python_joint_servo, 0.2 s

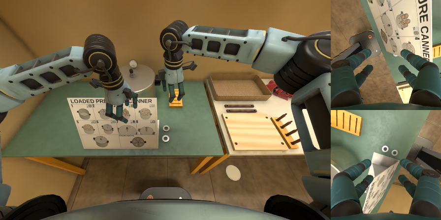R joints 106 16 -101 82 -74 87 44, 493 -26 316, 0 0 -100, -94 -34 0, 54, tips 19 -35 131, 19 35 131, -19 34 131, -19 -35 131. L joints 89 49 -78 120 -85 100 52, 396 149 318, 0 0 -100, 94 -34 0, 54, tips 18 35 131, 19 -35 131, -19 -35 131, -19 35 131. Torso joints 751. Base. Head 0 53. Camera 129 1 683, 60 0 -80, 0 -100 0
right.servo_j([1.849, 0.287, -1.754, 1.436, -1.296, 1.510, 0.770])
right.gripper.move(0.054)
right.move_thumb(0.019, -0.035, 0.131)
right.move_index(0.019, 0.035, 0.131)
right.move_middle(-0.019, 0.034, 0.131)
right.move_ring(-0.019, -0.035, 0.131)
left.servo_j([1.554, 0.850, -1.356, 2.094, -1.479, 1.749, 0.903])
left.gripper.move(0.054)
left.move_thumb(0.018, 0.035, 0.131)
left.move_index(0.019, -0.035, 0.131)
left.move_middle(-0.019, -0.035, 0.131)
left.move_ring(-0.019, 0.035, 0.131)
torso.move(0.751)
base.move(0.000, 0.000, 0.000)
head.move(0.001, 0.924)

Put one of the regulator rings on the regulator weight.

right.servo_j([1.816, 0.284, -1.775, 1.441, -1.322, 1.474, 0.775])
right.move_middle(-0.019, 0.035, 0.131)
left.servo_j([1.554, 0.849, -1.356, 2.091, -1.479, 1.749, 0.901])
left.gripper.move(0.055)
left.move_thumb(0.018, 0.036, 0.131)
left.move_index(0.019, -0.036, 0.131)
head.move(-0.001, 0.924)
